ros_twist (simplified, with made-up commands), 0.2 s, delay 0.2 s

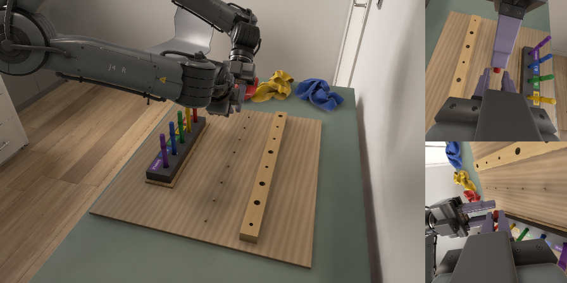R 207 -22 992, 1 71 -71, 0 -71 -71, 13. L 206 13 973, 0 -71 -71, -100 0 -1, 28. Base. Camera 397 -755 1426, -25 77 -59, 95 30 -1

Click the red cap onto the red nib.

right_twist: {linear: {x: -0.101, y: 0.061, z: 0.027}, angular: {x: -0.56, y: 0.16, z: -0.21}}
right_gripper: {position: 0.000}
left_twist: {linear: {x: 0.046, y: 0.220, z: 0.006}, angular: {x: 0.49, y: 0.63, z: 0.79}}
left_gripper: {position: 0.028}
cmd_vel: {linear: {x: 0.000, y: 0.000}, angular: {z: 0.00}}
